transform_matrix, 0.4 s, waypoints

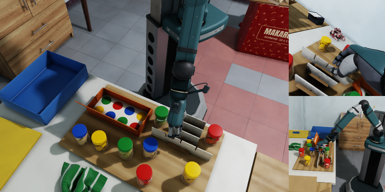R 501 -415 878, 20 4 -98, 52 -85 7, 13, tips 16 32 123, 21 58 125, 4 61 125. Base. Camera 783 -747 1632, -52 33 -79, 54 84 0
matrix: 0.832 0.518 0.197 0.501 0.520 -0.853 0.045 -0.415 0.191 0.065 -0.979 0.878; gripper: 0.013; thumb: 0.016 0.032 0.123; index: 0.021 0.058 0.125; middle: 0.004 0.061 0.125
base: 0.000 0.000 0.000

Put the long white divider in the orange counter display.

matrix: 0.833 0.513 0.205 0.505 0.517 -0.855 0.038 -0.425 0.195 0.074 -0.978 0.874; gripper: 0.014; thumb: 0.015 0.032 0.124; index: 0.021 0.061 0.126
